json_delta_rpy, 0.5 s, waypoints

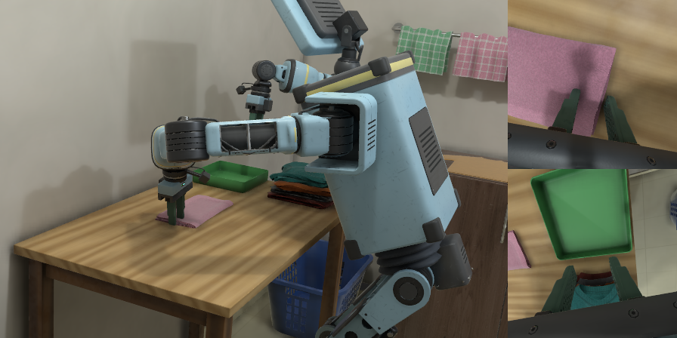R 504 -343 983, 1 17 -98, -1 -98 -17, 46. L 505 164 818, 0 -16 -99, 0 99 -16, 34. Base. Camera -375 1755 1461, 37 -89 -26, -91 -40 8

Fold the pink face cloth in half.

{"right": {"position": {"x": 0.2, "y": 0.1, "z": -0.4}}, "left": {"position": {"x": 0.0, "y": 0.0, "z": -3.5}, "grip": 0.26}, "base": {"forward": -0.1, "left": -0.2, "turn_left": 0.0}}
